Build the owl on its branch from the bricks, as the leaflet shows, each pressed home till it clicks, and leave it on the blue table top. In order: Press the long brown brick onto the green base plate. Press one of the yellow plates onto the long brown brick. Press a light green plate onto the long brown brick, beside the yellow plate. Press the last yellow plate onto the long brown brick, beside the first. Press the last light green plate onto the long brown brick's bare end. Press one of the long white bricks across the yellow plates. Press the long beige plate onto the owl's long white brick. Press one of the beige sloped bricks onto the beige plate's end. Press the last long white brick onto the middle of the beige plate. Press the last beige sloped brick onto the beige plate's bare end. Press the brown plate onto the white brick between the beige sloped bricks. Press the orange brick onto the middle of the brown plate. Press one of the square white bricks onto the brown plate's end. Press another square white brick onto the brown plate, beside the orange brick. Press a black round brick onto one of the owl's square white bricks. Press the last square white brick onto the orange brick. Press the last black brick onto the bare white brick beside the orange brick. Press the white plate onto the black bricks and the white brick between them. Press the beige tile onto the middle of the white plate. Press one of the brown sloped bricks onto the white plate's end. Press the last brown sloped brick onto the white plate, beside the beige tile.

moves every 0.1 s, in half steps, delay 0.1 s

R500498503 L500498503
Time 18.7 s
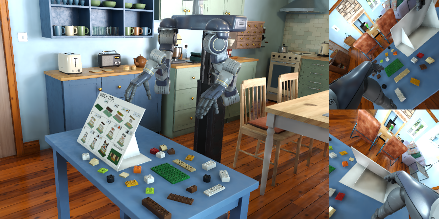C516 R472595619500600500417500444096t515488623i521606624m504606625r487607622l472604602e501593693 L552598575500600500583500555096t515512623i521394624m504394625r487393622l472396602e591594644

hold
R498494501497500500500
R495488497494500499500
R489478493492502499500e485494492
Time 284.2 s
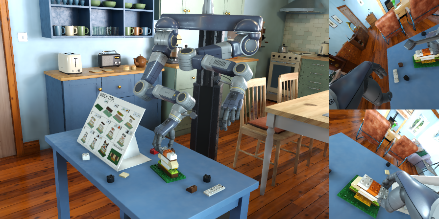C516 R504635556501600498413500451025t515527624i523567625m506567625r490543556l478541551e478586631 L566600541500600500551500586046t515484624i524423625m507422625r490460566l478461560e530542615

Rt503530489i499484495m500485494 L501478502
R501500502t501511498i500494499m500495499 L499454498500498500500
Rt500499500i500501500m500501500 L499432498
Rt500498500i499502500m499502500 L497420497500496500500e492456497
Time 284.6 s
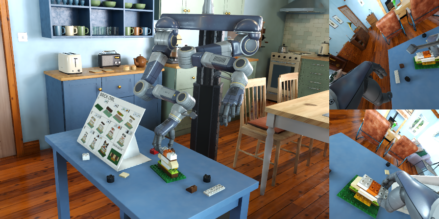C516 R504635556501600498413500451027t515526625i524568626m506567625r490543556l478541551e478586632 L566593541500600500550500586046t515484624i524423625m507422625r490460566l478461560e529540615

R503498501t500498500i499503500m500503500 L484432493e493456503
R500494500t500497500i499504500m500504500 L474460489500496500500
R500476500500498500500t500491500i500509500m500510500r500498504l500500503 L471518488500496500500
R498452501500494500500t500492500i501506500m500507500r500499503l500499503e486490491 L471570488500496500500
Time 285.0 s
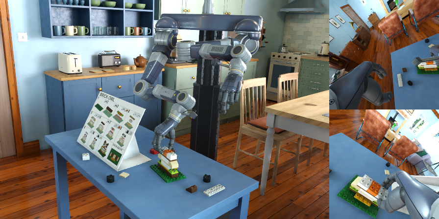C516 R504634556501600498413500450035t515522625i523572626m506572625r490543556l478541551e478586631 L562582538500600500548500588046t515484624i524423625m507422625r490460566l478461560e528532616

R494426500500484500500t500495500m500503500r500498506l501497504e473484491 L477594490500496500500e507546517
R488410496500474500500t500499500r500499504l501498505e464480495 L479598491500496500500e508546514
R474402495500468500500r500500504l500500503e456476498 L481598495498496501500e511548513
R459402495500466500500r500500502l500501503e449472503 L483598494498496501500e513548510
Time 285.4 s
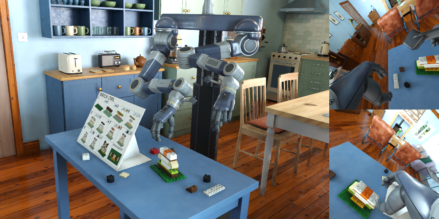C516 R502618555501600498421500438046t515516625i524577626m506577625r490541562l479539557e472583630 L557602536500600501545499589046t515484624i524423625m507422625r490460566l478461560e529541620

R444408494500464500500r500500502l500500502e444468511 L484598493498496501500e515546505
R431418495501464502500r500500502e442468521 L485598495498496501500e517546504
R419430497501466502500r500500502e442472534 L485598495498496501500e518546502
R408442502500466500500r500499501e445474545 L485596495500496500500
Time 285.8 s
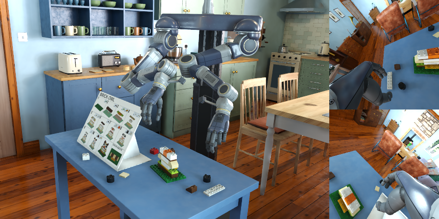C516 R489599554501600499441500419046t515516625i524577626m506577625r490541565l478539559e460577633 L553624534500600500543500591046t515484624i524423625m507422625r490460566l478461560e532551621

R403456510500464500500e447478557 L488586496500496500500
R400466518500464500500e455482565 L492570497
R398476525500466500500e464486568 L495552498497498499500
R398484532500466500500e471488569 L497536497
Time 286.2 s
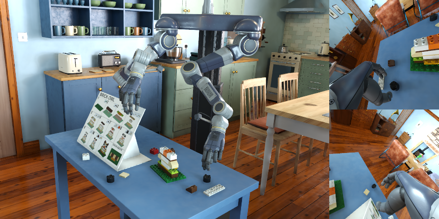C516 R467590556502600500464500407046t515516625i524577626m506577625r490540566l478539559e449572645 L550642533500600501540499591046t515484624i524423625m507422625r490460566l478461560e536560620

R402494541501464502500e480490568 L498522501
R405502548501464502500e485492566 L503510501
R408508556500464500500e492494561
R412512561498464501500e496496555 L500500500
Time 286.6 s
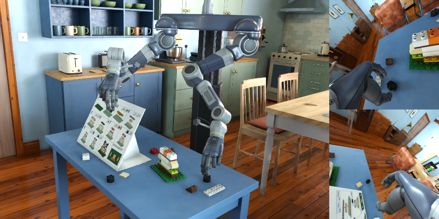C516 R445589565501600500490500400046t515516625i524577626m506577625r490540566l478539559e444570660 L550646533501600500540500592046t515484624i524423625m507422625r490460566l478461560e538562620

R419516567499464503500e498496550
R424520573501464502500e500494543
R430522579501464502500e502494538 L503498501
R437526581500466500500e501494534
